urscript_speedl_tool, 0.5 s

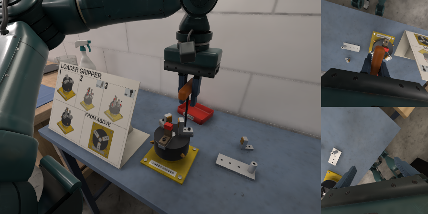R 328 251 77, 1 100 0, 31 0 -95, 110. L 68 195 330, 2 100 -1, -87 2 49, 18. Base. Head 33 33. Camera 468, 0 55 83, 100 0 0

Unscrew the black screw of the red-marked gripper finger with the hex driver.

speedl(in_tool([0.000, 0.000, 0.000, 0.00, 0.00, 0.00]), a=5) # right
rq_move(0) # right
speedl(in_tool([0.046, 0.084, 0.048, -0.01, 0.00, 0.67]), a=5) # left
rq_move(254) # left
set_base([0.000, 0.000, 0.000])
set_head([0.00, 0.00])
